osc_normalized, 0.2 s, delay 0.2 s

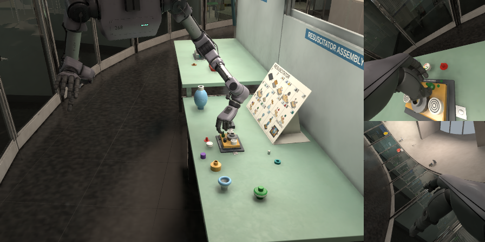R 450 -343 472, 69 -31 -65, 71 12 69, 96, tips 15 -12 123, 26 105 124, 5 106 125, -16 106 122, -40 102 103. L 232 408 75, 0 0 -100, -26 97 0, 26, tips 15 -26 125, 22 -68 126, 5 -68 126, -11 -40 66, -27 -37 60. Base. Camera 1561 -398 916, -82 35 -45, 40 92 -2

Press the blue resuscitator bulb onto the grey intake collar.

[0.000, 0.000, 0.000, 0.000, 0.000, 0.000, -1.00, 0.000, 0.000, 0.000, 0.000, 0.000, 0.000, 0.000, 0.000, 0.000, 0.000, 0.000, 0.000, 0.000, 0.000, 0.000, -0.052, 0.007, 0.059, 0.001, 0.000, -0.163, 0.04, 0.000, 0.040, 0.000, 0.007, -0.045, 0.000, 0.000, -0.045, 0.000, 0.000, 0.000, 0.000, 0.000, 0.000, 0.000, 0.000, 0.000, 0.000]
